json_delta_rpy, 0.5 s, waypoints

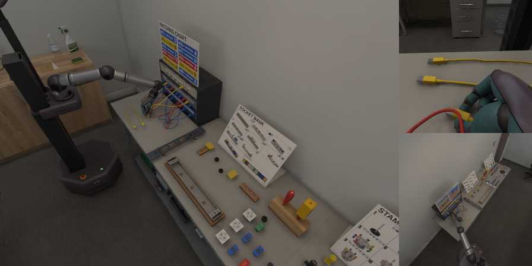R 536 -348 794, -14 -56 -82, -96 28 -3, 2, tips 15 34 124, 16 58 125, 7 44 70, -10 40 62, -21 40 56. Base. Camera 161 -1588 1842, 40 59 -70, 84 -55 2

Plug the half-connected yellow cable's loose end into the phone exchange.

{"arm": {"position": {"x": -35.4, "y": 12.3, "z": 62.0}, "rotation": {"roll": 0.6, "pitch": 1.4, "yaw": 17.4}, "grip": 0.00, "thumb": {"thumb_x": 1.8, "thumb_y": 14.1, "thumb_z": -4.0}, "index": {"index_x": 3.0, "index_y": -14.0, "index_z": -5.0}, "middle": {"middle_x": 0.1, "middle_y": 0.1, "middle_z": -5.8}, "ring": {"ring_x": 0.1, "ring_y": 0.9, "ring_z": -4.5}, "little": {"little_x": -0.5, "little_y": 1.1, "little_z": -4.1}}}
